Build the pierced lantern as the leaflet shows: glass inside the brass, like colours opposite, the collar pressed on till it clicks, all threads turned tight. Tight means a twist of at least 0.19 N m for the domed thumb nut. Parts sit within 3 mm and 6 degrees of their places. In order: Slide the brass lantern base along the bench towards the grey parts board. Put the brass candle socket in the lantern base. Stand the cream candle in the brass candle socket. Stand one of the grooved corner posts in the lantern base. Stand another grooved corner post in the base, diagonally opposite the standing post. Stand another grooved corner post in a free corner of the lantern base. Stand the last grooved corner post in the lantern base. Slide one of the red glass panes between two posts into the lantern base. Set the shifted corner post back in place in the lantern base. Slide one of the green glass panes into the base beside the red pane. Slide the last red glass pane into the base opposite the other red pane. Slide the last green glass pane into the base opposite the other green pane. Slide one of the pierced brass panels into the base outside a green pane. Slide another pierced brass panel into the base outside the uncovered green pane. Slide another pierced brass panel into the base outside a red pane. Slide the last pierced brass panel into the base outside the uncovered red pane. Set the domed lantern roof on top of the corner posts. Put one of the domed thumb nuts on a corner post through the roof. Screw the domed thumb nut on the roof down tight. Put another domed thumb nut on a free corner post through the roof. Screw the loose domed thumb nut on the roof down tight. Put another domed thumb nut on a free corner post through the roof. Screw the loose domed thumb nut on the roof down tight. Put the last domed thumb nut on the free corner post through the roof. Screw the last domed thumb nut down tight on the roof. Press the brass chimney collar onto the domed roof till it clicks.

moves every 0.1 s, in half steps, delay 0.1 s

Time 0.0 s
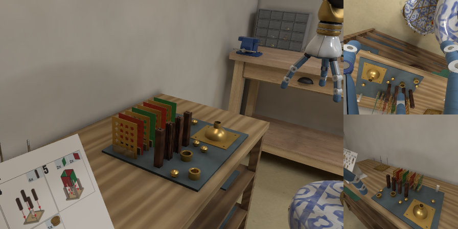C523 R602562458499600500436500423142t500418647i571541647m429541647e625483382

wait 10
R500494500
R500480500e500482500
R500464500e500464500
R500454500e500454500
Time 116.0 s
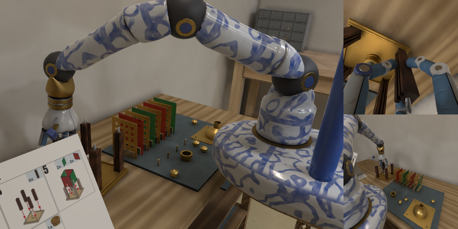C523 R429614429493600500409494542028t500481646i519511646m479512645e505516418

Ri505504501m495503501
Rt500496501i502501501m499501501
Rm501499500
Rt500499500
R500494500
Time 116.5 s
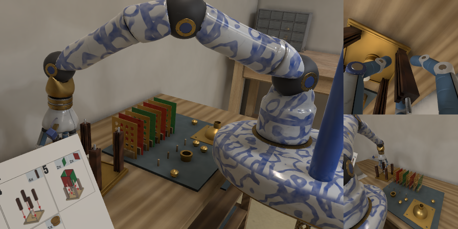C523 R429614429493600500409494542040t500473647i524514647m475514646e505516418

R500482500
R500464500
R500446500
R500436500
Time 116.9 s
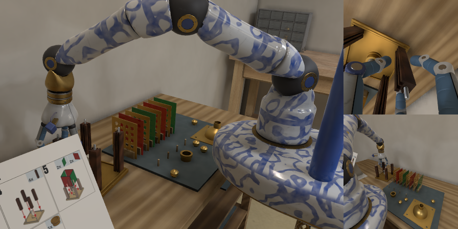C523 R429607429493600500409494542040t500472647i524514647m476514646e507512418

R500438500
R500448500
R500470500
hold
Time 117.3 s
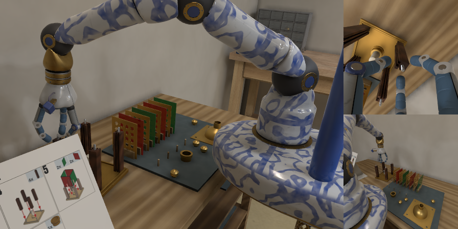C523 R429596429493600500409494541040t500472647i524514647m476514646e509508419

hold
hold
R503484503500504500500t500504500i496498499m503499500
R506468508500508500500t500509500i495497499m508496500
R520464525499524498500t500507500i495497500m509495500
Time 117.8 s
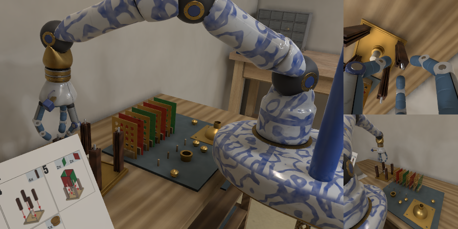C523 R429594430493600500410494543036t500475647i522513647m477513646e510506419

R535470544499540498500t500505500i496498500m504498500
R549484558499554498500t500503500i496498500m504498500
R556496566499564498500t500501500i499500500m500499500e523470497
R558504569497568497500t500504498i495497498m505497498
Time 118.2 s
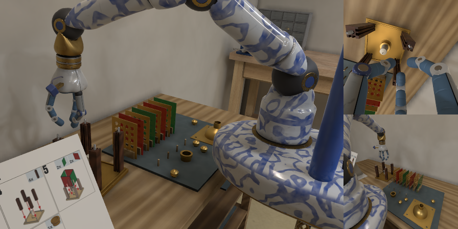C523 R437590440494600500428496569022t500482647i517510647m484510646e515499420

R558504569497568497500t500501500i498499500m501499500
R559504570499566496500t500502499i497498499m503499499
R559502570500566497500t500505498i494496497m506496497
R556502570500566497500t500499501i500500501m499500501
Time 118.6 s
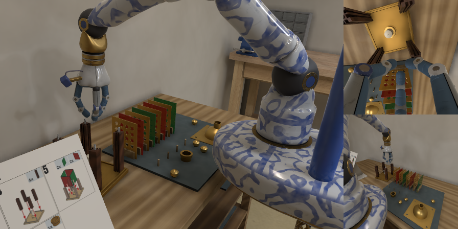C523 R449591455497600501470498595016t500484646i514508646m487508645e518494421

R558502572497566497500t500501500i498499500m501499500
R558504569497566497500t500497502i503502502m496502502e500498510
R557504567499566496500t500498501m498502501
R551502559500558497500i502501501
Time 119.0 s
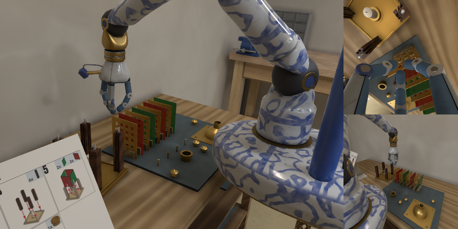C523 R462591470499600500519500598015t500484646i513508646m487507646e519493424

R543502553499550498500
R533506538499536498500
R520510522500522497500
R509508511502510499500
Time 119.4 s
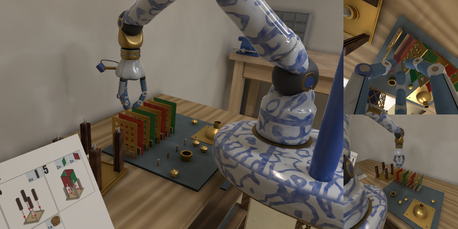C523 R470592479500600499550501586018t500483647i515508647m486508646e518493426

hold
hold
hold
R499512498
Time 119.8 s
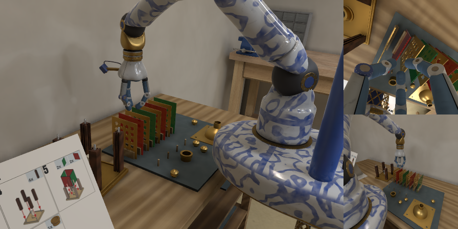C523 R471593480500600500552500585018t500483647i515508647m486508646e518493426

R497524497
R497534497
R497538497
R500534500
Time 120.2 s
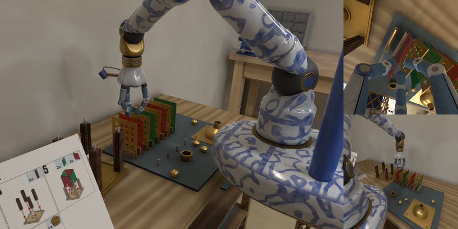C523 R470600480500600500552500585018t500483647i515508647m486508646e516496427

R500526500
R500512500
hold
hold
